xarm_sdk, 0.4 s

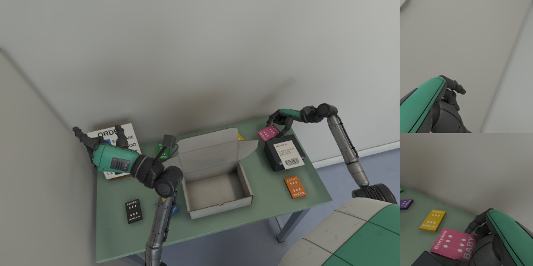R 669 -139 65, -17 59 -79, 96 28 0, 33, tips 16 13 124, 15 77 125, 6 45 62, -10 42 56, -22 42 51. L 521 430 455, 91 40 -8, 29 -78 -55, 60, tips 15 5 125, 15 -97 126, 6 -44 74, -10 -40 66, -21 -39 59. Base. Camera 101 213 933, 59 -5 -81, -19 -98 -8
right.set_servo_cartesian([669.5, -138.6, 65.5, 179.8, -37.8, 106.5])
right.set_gripper_position(289)
right.move_thumb(15.7, 13.1, 124.5)
right.move_index(14.8, 76.7, 125.0)
right.move_middle(6.1, 44.9, 62.4)
right.move_ring(-10.0, 41.9, 56.1)
right.move_little(-21.8, 41.7, 50.6)
left.set_servo_cartesian([520.8, 430.0, 455.2, -98.5, -56.2, -59.6])
left.set_gripper_position(533)
left.move_thumb(15.4, 4.9, 124.7)
left.move_index(15.1, -97.0, 125.6)
left.move_middle(6.1, -43.7, 73.8)
left.move_ring(-9.7, -39.8, 65.8)
left.move_little(-20.9, -38.7, 59.4)
base.move(0.0, 0.0, 0.0)

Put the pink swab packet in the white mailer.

right.set_servo_cartesian([601.8, -139.4, 149.3, 180.1, -38.0, 106.0])
right.set_gripper_position(148)
right.move_thumb(15.5, 24.3, 123.4)
right.move_index(16.2, 66.1, 123.4)
right.move_middle(6.1, 45.0, 62.3)
right.move_ring(-10.0, 42.6, 56.0)
right.move_little(-21.5, 41.8, 50.4)
left.set_servo_cartesian([589.2, 418.9, 475.4, -114.3, -35.0, -61.7])
left.set_gripper_position(544)
left.move_thumb(15.3, 5.5, 124.4)
left.move_index(15.1, -98.7, 125.2)
left.move_middle(6.1, -43.7, 74.5)
left.move_ring(-9.7, -39.9, 65.5)
left.move_little(-20.6, -38.7, 59.4)
base.move(0.1, 0.2, 0.0)
